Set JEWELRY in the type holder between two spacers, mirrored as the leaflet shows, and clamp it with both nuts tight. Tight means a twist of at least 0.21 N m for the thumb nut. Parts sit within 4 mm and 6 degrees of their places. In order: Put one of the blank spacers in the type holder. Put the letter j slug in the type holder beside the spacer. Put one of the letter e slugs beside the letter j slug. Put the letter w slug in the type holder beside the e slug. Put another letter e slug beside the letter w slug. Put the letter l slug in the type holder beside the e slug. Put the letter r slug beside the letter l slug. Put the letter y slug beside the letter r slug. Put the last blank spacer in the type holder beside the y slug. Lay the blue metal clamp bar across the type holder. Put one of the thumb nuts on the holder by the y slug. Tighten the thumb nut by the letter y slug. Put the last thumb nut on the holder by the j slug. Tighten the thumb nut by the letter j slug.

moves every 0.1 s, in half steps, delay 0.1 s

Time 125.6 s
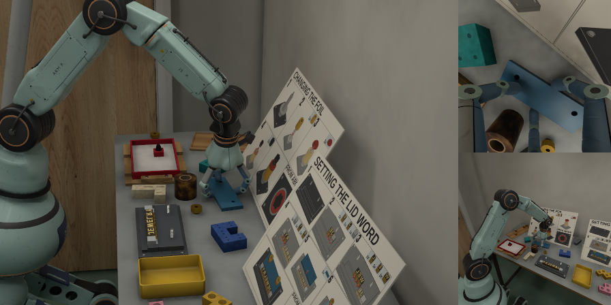C525 R494724674494598521528522407054t500469636i533517639m467517639e430613680

R500494500t500506499i487494496
R500488500
R500484500t500501500m513497496
R500484500
R500490500
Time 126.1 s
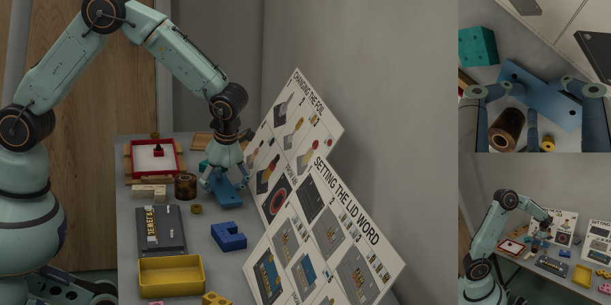C525 R494721674494597521528522407049t500473635i533514639m468514639e429612681

hold
hold
hold
hold
hold
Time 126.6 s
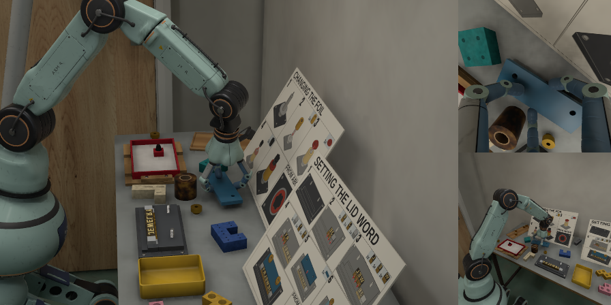C525 R494721674494597521528522407049t500473635i533514639m468514639e429612681

hold
hold
hold
hold
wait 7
R500478500
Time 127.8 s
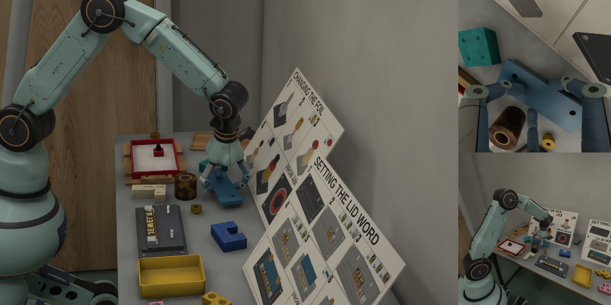C525 R494721674494597521528522407049t500473635i533514639m468514639e429612681

R498456498
R497428493
R495410483500500502500
R484422449500504502500
R473448415499506504500
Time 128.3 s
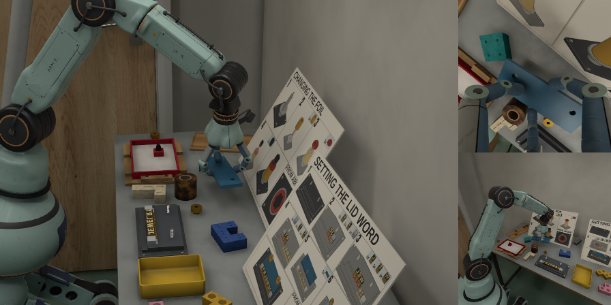C525 R492703669494598521527522406049t500473635i533514639m468514639e421607681

R461472399499508504500
R454486393499508504500
R445496398499508504500
R440500405499508504500
R438504417497506504500
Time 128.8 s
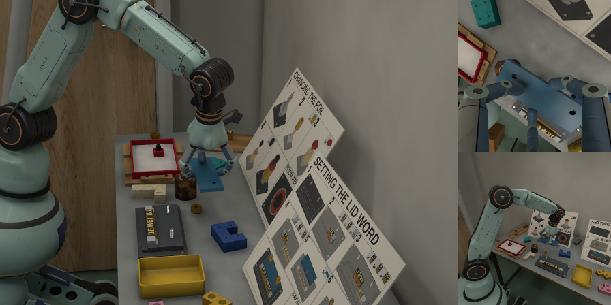C525 R480699643493597522519523405049t500473635i533514639m468514639e417605673

R441508436497506504500
R445514449
R456518459498504502500
R468524471
R478528482
